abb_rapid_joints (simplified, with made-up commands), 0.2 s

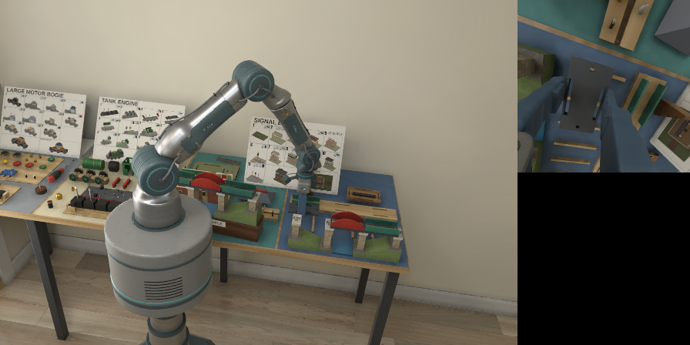R joints 76 47 101 8 29 27, 182 -555 78, 8 -4 -100, 93 -34 9, 57. Torso joints 248. Base. Camera -1202 -16 1102, 83 -21 -52, -22 -97 5
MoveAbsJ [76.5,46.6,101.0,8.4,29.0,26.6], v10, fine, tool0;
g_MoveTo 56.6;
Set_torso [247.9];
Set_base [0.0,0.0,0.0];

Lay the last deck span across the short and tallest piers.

MoveAbsJ [78.6,41.4,102.3,7.3,33.4,25.7], v300, fine, tool0;
g_MoveTo 46.9;
Set_base [0.1,0.1,0.0];
